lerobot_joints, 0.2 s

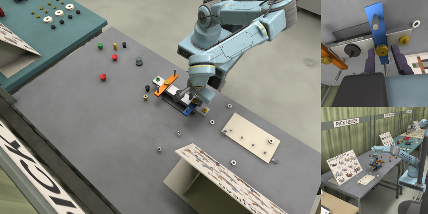R joints -69 56 -78 101 31 88 133, 521 205 91, 0 -2 -100, 4 100 -2, 36. Torso joints 482. Base. Camera 950 380 775, -40 -31 -86, -63 77 1
{"j1.pos": -69.1, "j2.pos": 56.5, "j3.pos": -78.4, "j4.pos": 101.0, "j5.pos": 31.5, "j6.pos": 88.0, "j7.pos": 132.7, "grip.pos": 49, "t1.pos": 481.6, "forward.pos": 0.0, "left.pos": 0.0, "turn_left.pos": 0.0}

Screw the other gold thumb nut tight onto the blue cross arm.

{"j1.pos": -66.4, "j2.pos": 51.8, "j3.pos": -71.6, "j4.pos": 99.5, "j5.pos": 28.7, "j6.pos": 82.3, "j7.pos": 112.9, "grip.pos": 49, "t1.pos": 480.8, "forward.pos": 0.0, "left.pos": 0.0, "turn_left.pos": 0.0}
